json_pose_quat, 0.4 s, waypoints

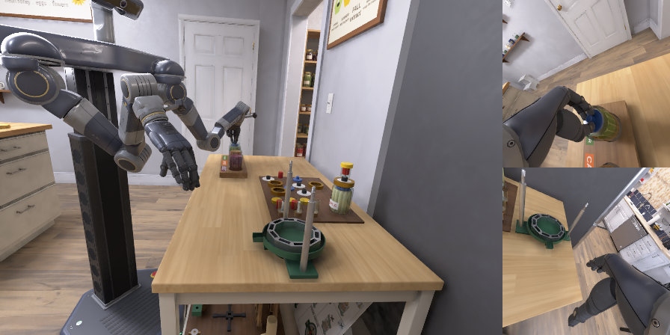R 475 -77 209, 0 0 -100, 100 0 0, 96, tips 15 -12 123, 21 106 124, 4 106 125, -13 107 122, -28 104 102. L 18 729 139, 0 0 -100, 90 -44 0, 10, tips 15 -32 124, 25 -57 126, 6 -56 125, -10 -43 56, -22 -42 51. Base. Camera 927 -436 406, -53 80 -28, 82 56 5
{"right": {"position": [0.475, -0.077, 0.209], "rotation": [0.000, -0.707, -0.707, 0.002], "gripper": 0.096, "thumb": [0.015, -0.012, 0.123], "index": [0.021, 0.106, 0.124], "middle": [0.004, 0.106, 0.125], "ring": [-0.013, 0.107, 0.122], "little": [-0.028, 0.104, 0.102]}, "left": {"position": [0.018, 0.729, 0.139], "rotation": [0.002, 0.849, 0.529, 0.001], "gripper": 0.010, "thumb": [0.015, -0.032, 0.124], "index": [0.025, -0.057, 0.126], "middle": [0.006, -0.056, 0.125], "ring": [-0.010, -0.043, 0.056], "little": [-0.022, -0.042, 0.051]}, "base": [0.000, 0.000, 0.000]}

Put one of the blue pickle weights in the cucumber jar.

{"left": {"position": [0.019, 0.729, 0.147], "gripper": 0.029, "thumb": [0.015, -0.024, 0.124], "index": [0.025, -0.069, 0.126], "middle": [0.006, -0.070, 0.125], "ring": [-0.010, -0.041, 0.059], "little": [-0.022, -0.041, 0.053]}}
